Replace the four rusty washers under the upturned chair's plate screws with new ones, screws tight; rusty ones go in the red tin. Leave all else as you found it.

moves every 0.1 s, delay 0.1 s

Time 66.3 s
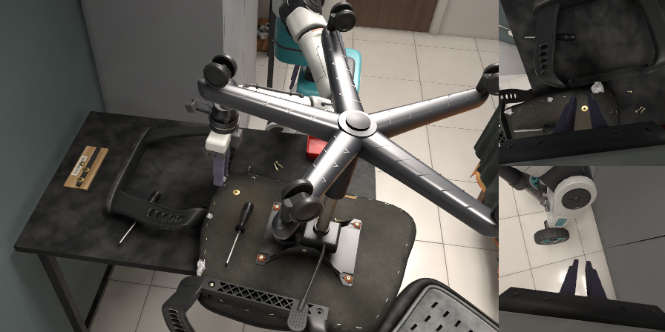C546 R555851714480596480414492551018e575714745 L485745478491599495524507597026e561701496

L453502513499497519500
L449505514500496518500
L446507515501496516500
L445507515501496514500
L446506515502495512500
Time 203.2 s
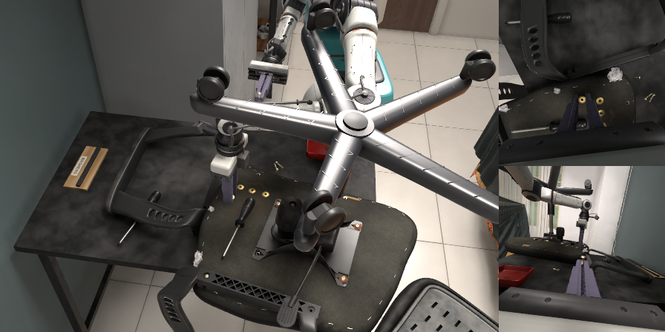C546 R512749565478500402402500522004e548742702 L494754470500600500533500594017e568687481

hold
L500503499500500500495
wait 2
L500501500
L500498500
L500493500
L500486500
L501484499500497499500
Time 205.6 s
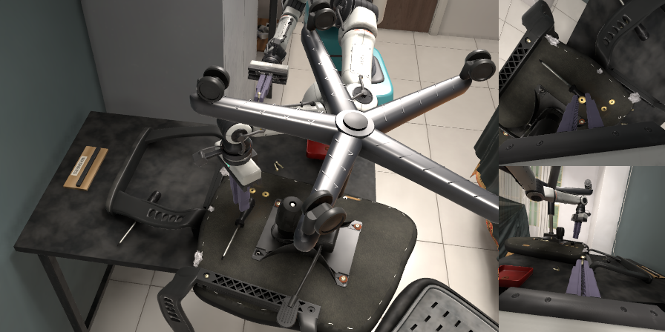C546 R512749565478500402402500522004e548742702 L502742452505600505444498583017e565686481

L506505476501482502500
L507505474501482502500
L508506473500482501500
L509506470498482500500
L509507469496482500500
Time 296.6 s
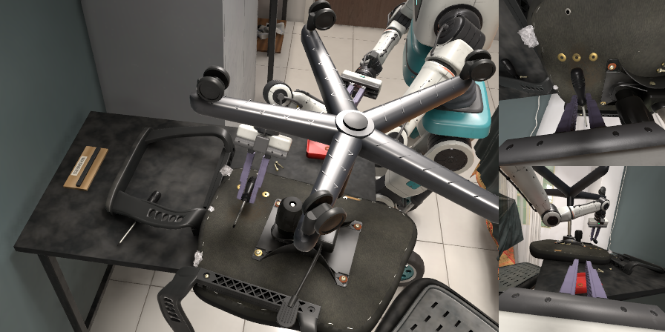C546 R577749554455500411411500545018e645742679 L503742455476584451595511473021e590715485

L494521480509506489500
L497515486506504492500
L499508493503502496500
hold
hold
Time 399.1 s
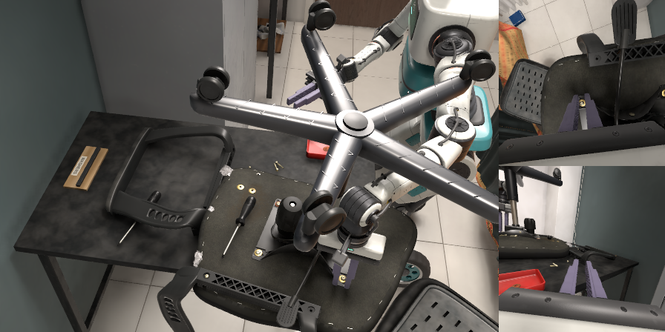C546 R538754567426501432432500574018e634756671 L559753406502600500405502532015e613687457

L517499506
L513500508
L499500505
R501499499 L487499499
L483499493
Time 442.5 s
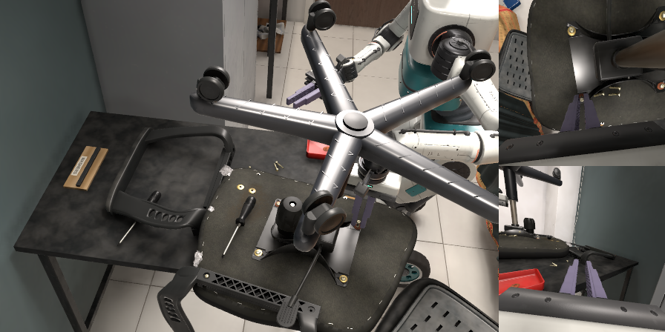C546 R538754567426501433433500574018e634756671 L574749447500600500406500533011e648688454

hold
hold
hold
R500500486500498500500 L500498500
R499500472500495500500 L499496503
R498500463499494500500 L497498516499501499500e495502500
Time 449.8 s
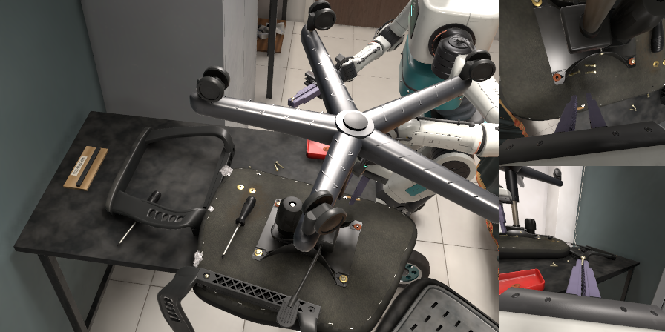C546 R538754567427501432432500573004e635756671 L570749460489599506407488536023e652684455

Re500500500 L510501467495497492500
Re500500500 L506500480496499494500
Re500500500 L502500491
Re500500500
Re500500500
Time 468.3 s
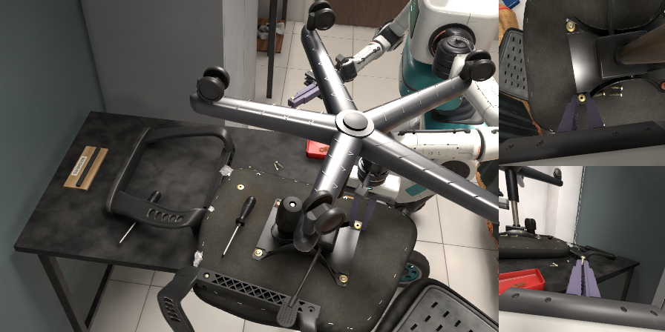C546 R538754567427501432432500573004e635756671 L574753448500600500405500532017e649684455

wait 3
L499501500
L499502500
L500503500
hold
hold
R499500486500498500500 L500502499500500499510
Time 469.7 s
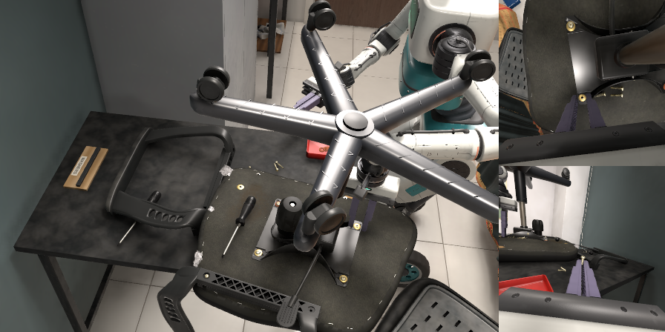C546 R537754550433500426426500567004e625755659 L574754448501600500405501533021e648684455

R499500468500495500500 L500489500
R499500477500497500500 L500487503501501501500
R500500488500498500500 L496491518502502502500
L493498534503503503500e500503500
L489500546504503503500e496505499
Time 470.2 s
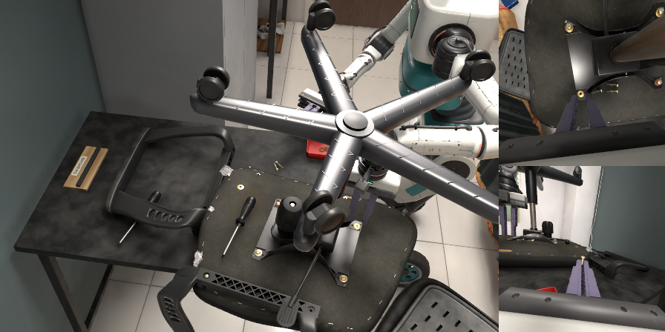C546 R536754536439500421421500561004e621753651 L573749453498600502406498534021e649684455

R500500500 L486499551505504503500e491504498
L484498553504505503500e485502498
L483497552504505503500e479502498
L479495550503505502500
L476494549502505501500
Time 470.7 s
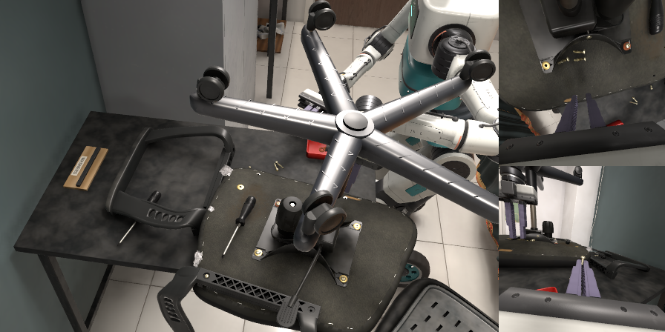C546 R536754536439500421421500561004e621753651 L565748478493599508409491541021e642685454

L475494548501506500500
L475493546500506500500
L474493546499505499500
L474494546499505499500
L476496546498505498500
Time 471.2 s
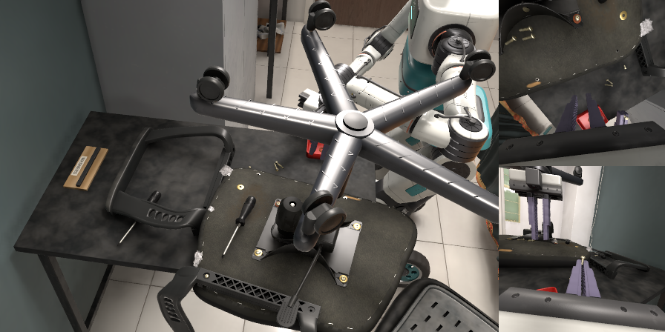C546 R536754537439500421421500561004e621753651 L550744507495599509414491551021e610685457

L478497547497505498500e447498526
L480500548496505499500e449496530
L484502547496505499500e454496533
L489503539497504499500
L494503528497503499500
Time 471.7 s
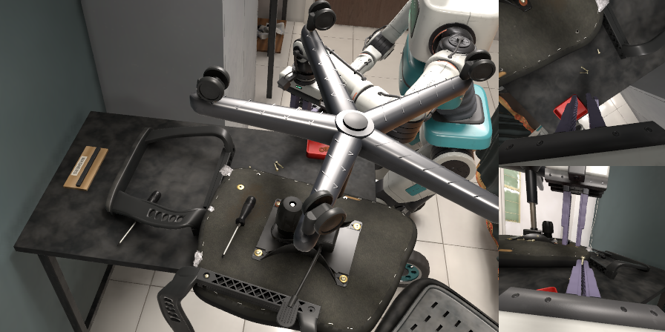C546 R536754537439500421421500561004e621753651 L539744532500600502419498559021e583684473

L498502514
L500501505
hold
L500500500
hold
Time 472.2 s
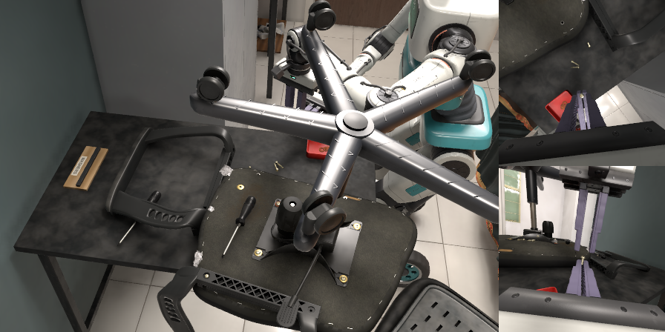C546 R536754536439500421421500561004e621753651 L538745538500600500420500561021e580684476

L499505499500501500500
L499509499
L500510499
L500509500500500501500
L500506500
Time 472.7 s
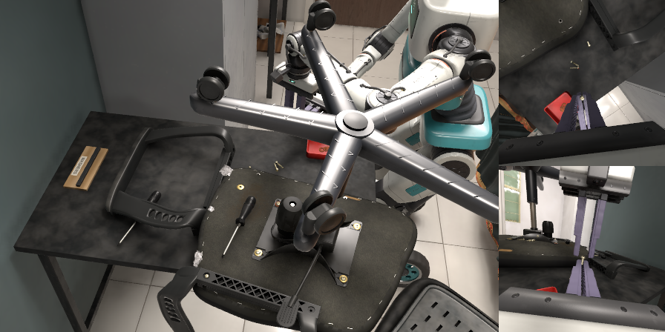C546 R536754537439500421421500561004e621753651 L538748538500600500421500561021e580685476

L500504500
hold
hold
hold
L500500500500500500485
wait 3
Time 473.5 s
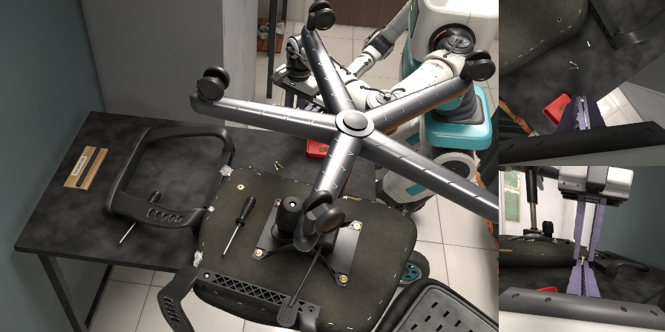C546 R536754537439500421421500561004e621753651 L537750538499600500421500561021e580686476

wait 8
R500500500500500500514
hold
hold
hold
hold
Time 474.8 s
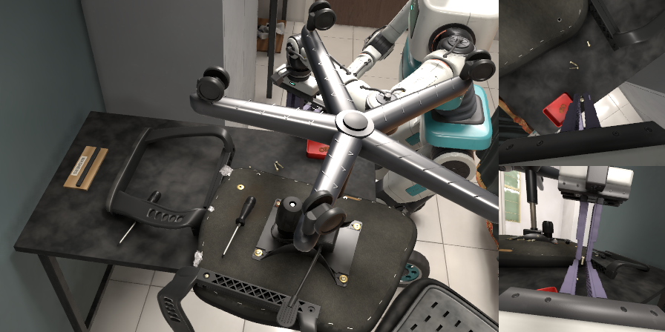C546 R536754537439500421421500561018e621753651 L537750538499600500421500561011e580686476

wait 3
L500494500
L500484500
L503483491500499500500
L507491475500497500500
R500500507500501500500 L512499461501495501500
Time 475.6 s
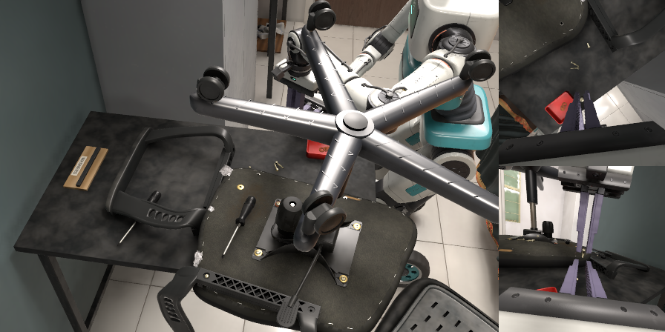C546 R536754537439500421421500561018e621753651 L538744535499600500420499560011e584684472

R501500520500503500500 L516502454501494501500
R502500532500505500500 L519502451500495501500
R502500539500506500500 L521502450500495501500
R502500541500507500500 L522502451500495501500
R502500542500507500500 L522502451500495501500
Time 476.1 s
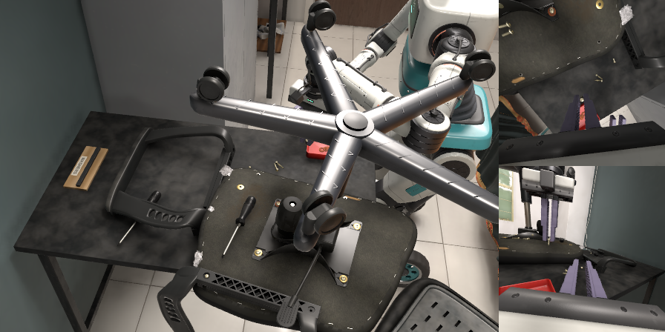C546 R537754552433500426426500567018e628755663 L548745509496600502415496552011e610685457

R502499537500506501500 L522502451499495501500
R501499529500505501500 L522502451499495501500e549501490
R501500517e513504506 L522503451498495501500e547504495
R500500507 L521503450498494501500
L520502450497495500500
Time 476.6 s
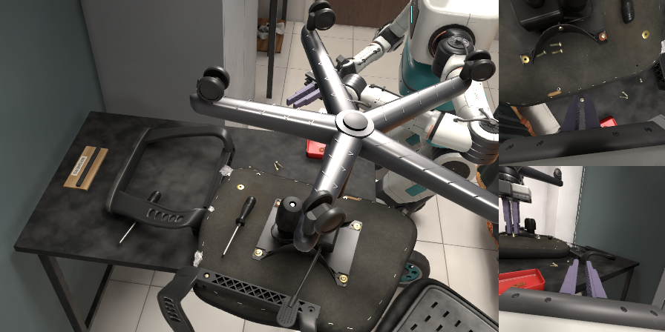C546 R538754567427500432432500573018e635757670 L560746485494600500411494544011e632685453

L518502449497495500500
L516502447497495499500e525500502
L514502446496495498500e517501502
L511502453496496498500e510500501
L509502464497497498500e505499501
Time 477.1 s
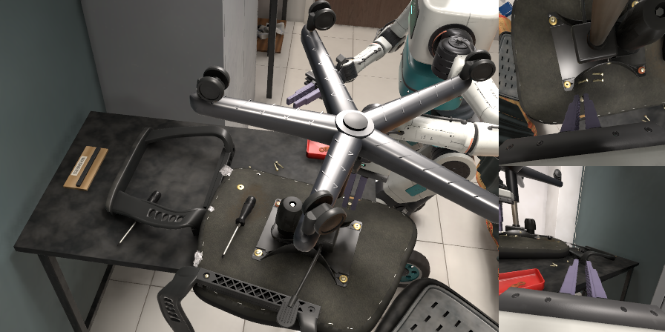C546 R538754567427500432432500573018e636757670 L570748456495600495407497536011e648685454

L505501477
L502501491
L500500499499500500500
hold
hold
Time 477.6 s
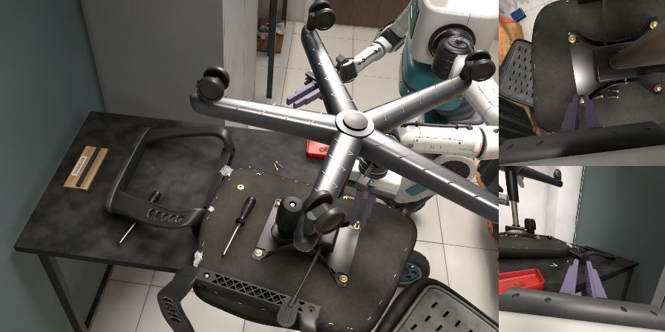C546 R538754567427500432432500573018e636757670 L573748445497600492406500533011e650685455

L501501503505500498500
L503501506508499497500
L502502505506499498500
L501503502502500499500
hold
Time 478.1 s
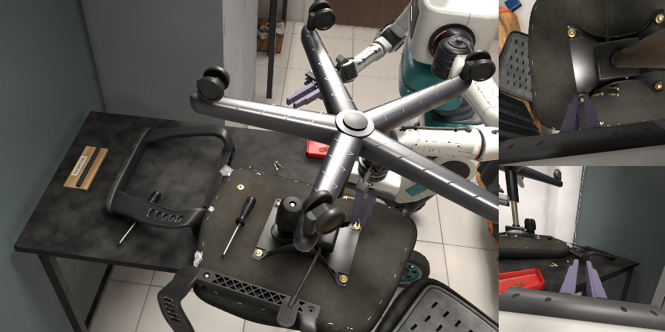C546 R538754567427500432432500573018e636757670 L573749447500600500405500532011e648685454

hold
hold
L500501500
hold
L500502499
L500502500
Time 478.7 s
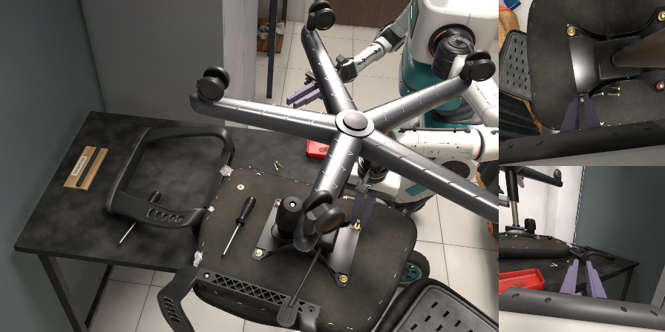C546 R538754567427500432432500573018e636757670 L573750447500600500406500533011e648685454

L500503500
hold
L500501500
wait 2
L500501500
L500502500
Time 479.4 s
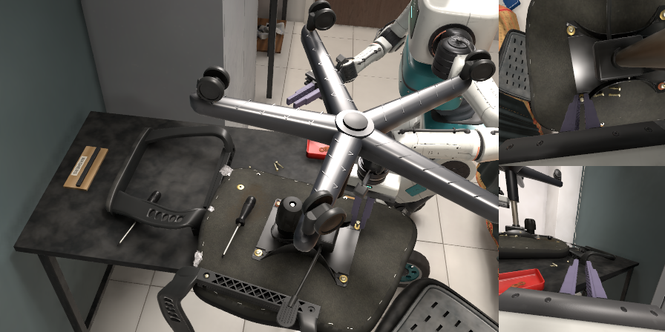C546 R538754567427500432432500573018e636757670 L573751447500600500406500533011e648685454

hold
hold
L500501500500500500510
L500501500500500500503
hold
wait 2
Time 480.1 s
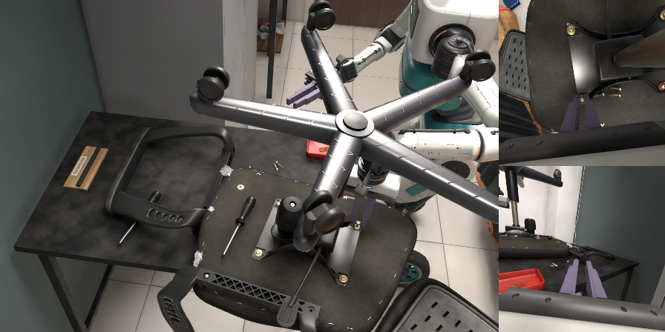C546 R538754567427500432432500573018e636757670 L574751447500600500405500533014e648685454

L500502500
L497502502
L492501506
L489500504
L488500498
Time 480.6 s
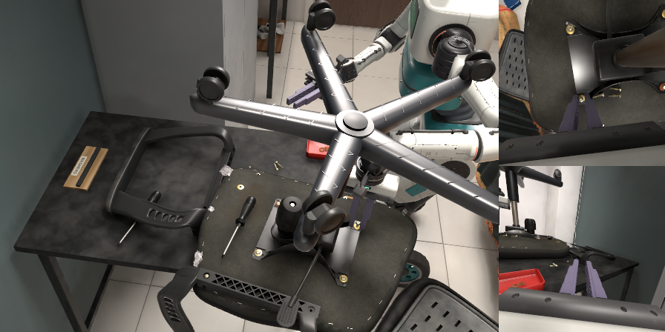C546 R538754567427500432432500573018e636757670 L573752447501600499405502532015e646685454

L494500494
R499501500 L507500496
L516500503e522503503
L515500510
L506500509
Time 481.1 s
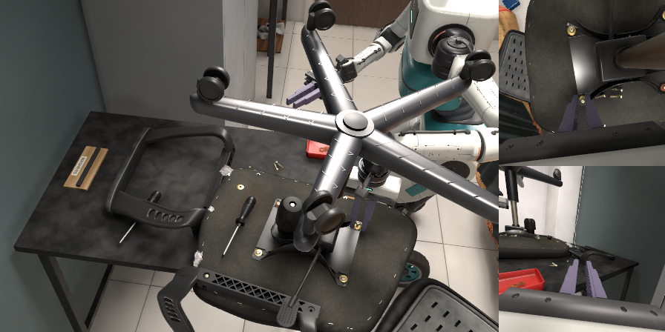C546 R537754567427500432432500573018e636757670 L574752447498600500406499533016e651685455

R501499499 L492500503
L483500496
L484500490
R499501501 L493499491
L508499497
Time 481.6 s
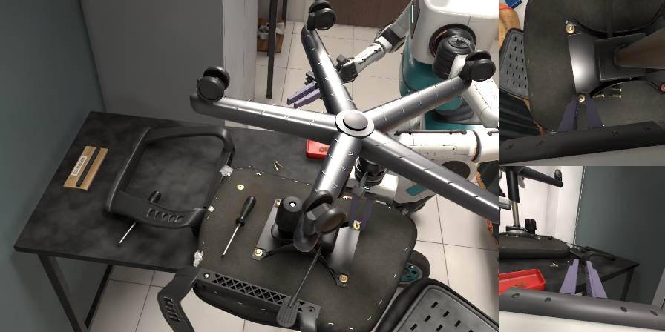C546 R538754567427500432432500573018e636757670 L573752446502600500405502532015e646685454

L516499504
L515499509
L507500510e502503500
L491500504
R501500499 L484500496
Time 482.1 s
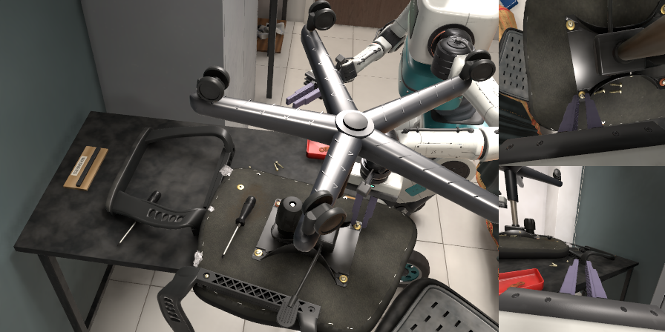C546 R538754567427500432432500573018e636757670 L575752449499600500406499533014e649685455

L484500490
R499501500 L493500491
L508499497
R499500501 L516499504
L515500509
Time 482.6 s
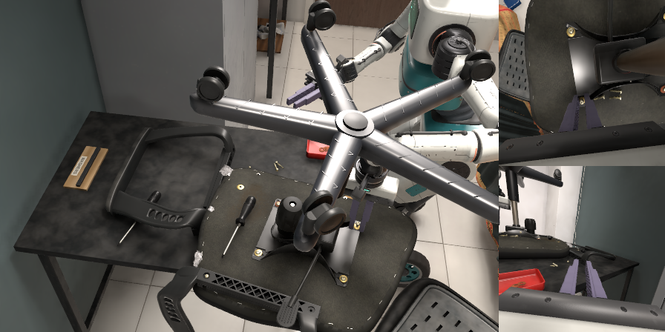C546 R538754567427500432432500573018e636757670 L574752446499600500406499533015e650685455

R501499500 L506500509
L491500504
R501500499 L484500496
L484500490
R499501500 L493500491e497503499
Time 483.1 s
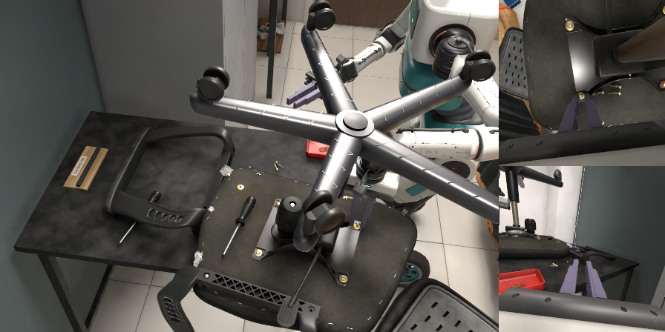C546 R538754567427500432432500573018e636757670 L573752447502600500405502532016e646684454

L508500497e514504502
R499500501 L516499504
L515499509
R501499500 L506500509
L491501504
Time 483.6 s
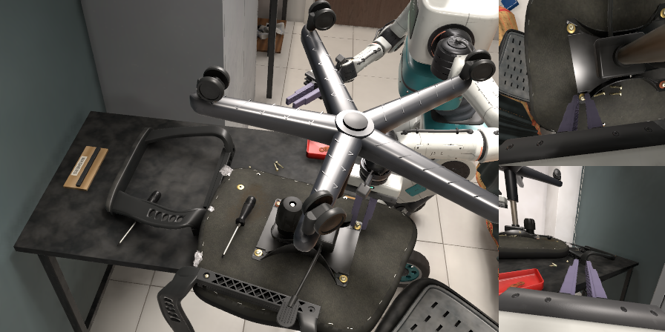C546 R537754567427500432432500573018e636757670 L575752449498600500406498533015e651685455

R501500499 L484501496
R499501500 L484501490
R499501500 L493500491
L508499497
L516499504
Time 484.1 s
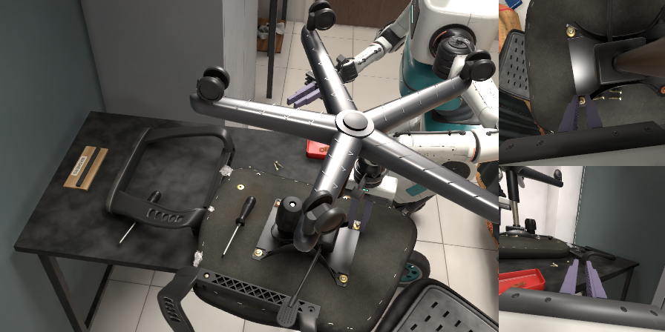C546 R538754567427500432432500573018e636757670 L573752446502600500405502532015e646685454

L515500510e517503502
L510500508
L500500500
L496500496
L497501496
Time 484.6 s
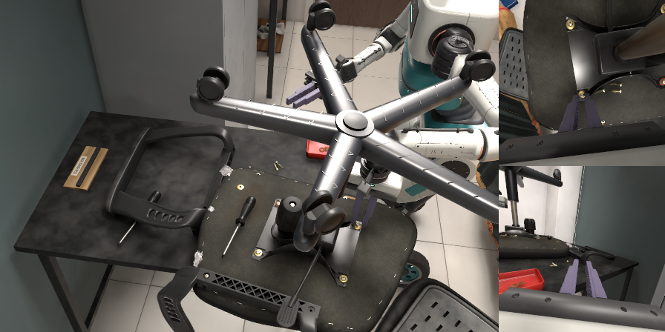C546 R538754567427500432432500573018e636757670 L574752449499600500406499533014e649685455

L498500499
L499500500
hold
hold
L494500502
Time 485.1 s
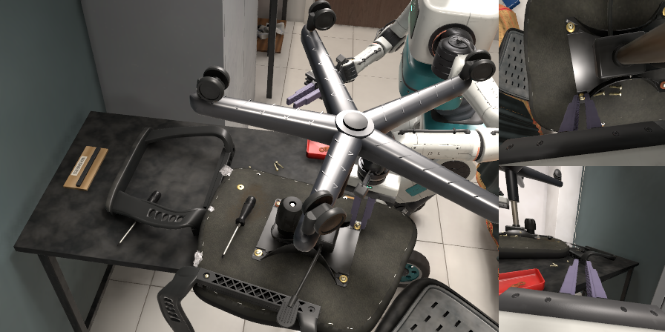C546 R538754567427500432432500573018e636757670 L574752448500600500405500533014e649685455

L489500503
L487500498
L489500492
L500499493
L513499500
